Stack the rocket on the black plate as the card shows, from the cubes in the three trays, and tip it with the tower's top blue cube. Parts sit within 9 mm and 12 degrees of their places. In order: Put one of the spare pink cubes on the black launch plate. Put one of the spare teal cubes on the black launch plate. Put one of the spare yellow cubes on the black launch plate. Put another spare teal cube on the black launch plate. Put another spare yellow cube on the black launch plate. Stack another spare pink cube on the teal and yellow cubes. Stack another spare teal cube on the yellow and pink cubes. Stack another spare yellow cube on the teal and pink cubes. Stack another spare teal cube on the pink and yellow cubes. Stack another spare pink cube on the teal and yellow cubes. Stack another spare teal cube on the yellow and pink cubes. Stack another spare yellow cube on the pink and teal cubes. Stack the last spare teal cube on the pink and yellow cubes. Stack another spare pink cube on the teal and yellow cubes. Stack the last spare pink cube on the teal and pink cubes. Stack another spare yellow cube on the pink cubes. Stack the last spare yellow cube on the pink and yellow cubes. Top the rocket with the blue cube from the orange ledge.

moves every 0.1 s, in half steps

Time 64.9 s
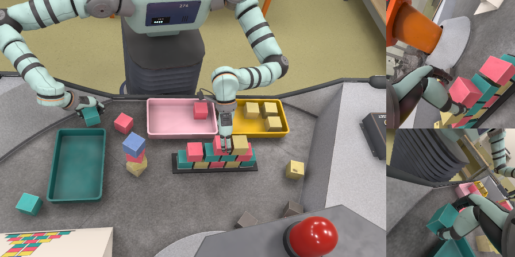C557 R441737405500600500590500544046t513510604i518568605m503568605e376681448 L556714374521598501495500600062t512498604i518424606m503423606e601694442

R574416484500506500500t501509500i500494500 L535458547500528504500t501491500i500504500m500503499
R599424477500510500500t501514499i500492499m500495499 L547476565500538504500t500498500i500501500m500502500
R614434474499510498500t501520497i500488498m500493499 L554494573501542506500t500494500i500503500m500503500
R618444474499510498500t501524495i499485497m500492498 L554506573503544505500t500503500i500500499m500501500
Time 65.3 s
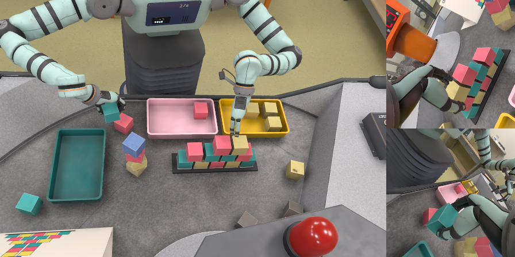C557 R463722400499600500592501539045t513510605i518567605m503568605e383679434 L566710388516599496523500597054t513493605i518426606m503426605e615693454

R620450473501512497500 L555512570503546505500e558520596
R621456472499512498500t501521496i499487498 L559514566504548507500t500503500i500499500e549520596
R624460473499512498500t501519497i500488498m500493499 L562516559506548506500e541512594
R626462472499512498500t501517498i500489499m500494499 L564516554506548506500e530504584
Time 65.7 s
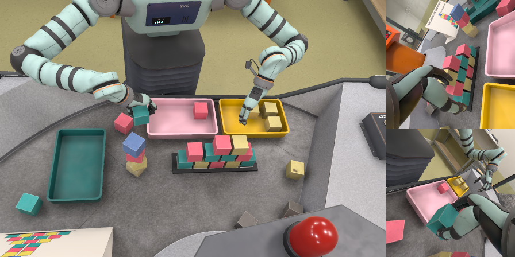C557 R489713393499600501595501530044t513510605i517567605m503568605e400684414 L578714401511599493556500583057t513496605i518425605m503426605e627697475

R626464472498512496500t501516498i500490499m500495499 L567514547506548506500e522500573
R626468472498512496500t501514498i500491499 L572514543505546504500e516500558
R626468472499512498500 L575514536505546504500e512496542
R626470472497512499500 L576516531506548503500e508494523
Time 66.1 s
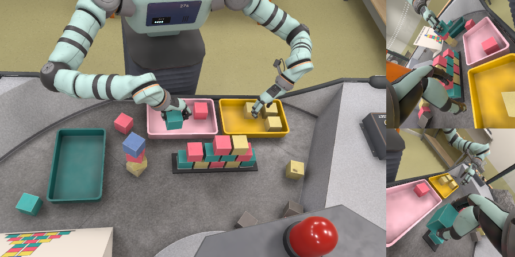C557 R517706386499600501598501522045t513510604i518567605m503568605e425683400 L594717409505600494582500558057t513496605i518425605m503426605e631696489

R628470471496512497500t500515498 L580518529506548503500e505492509
R626472472498510496500t500517498i500490499 L578526525506546503500e501496497
R626474472497510499500i500489499m501494499 L573538524505544502500
R620480473497510499500t501518498 L559550520507542501500
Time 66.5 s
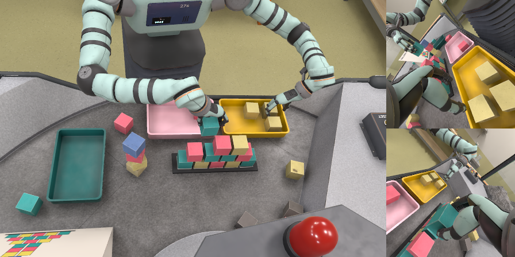C557 R545701379499600501599501514045t512510604i518567606m504568605e452678395 L610725415500600497596501527057t513496605i518425605m503426605e632695491

R610486476496508497500t501517498 L543556515506536499500
R590494480496508497500 L525552509504528500500
R563506486 L510542506504520498500
R536510494 L502526504501512497500
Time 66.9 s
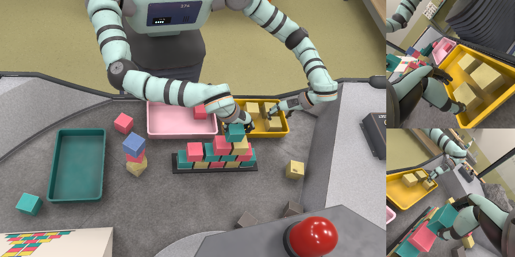C557 R562701375499600501599501510045t512510605i518567606m504568605e473673398 L616736416500600500600500507057t513496605i518425605m503426605e630698487

R513506499t501515498i499490499
R501500502
R496498502499502498500
hold
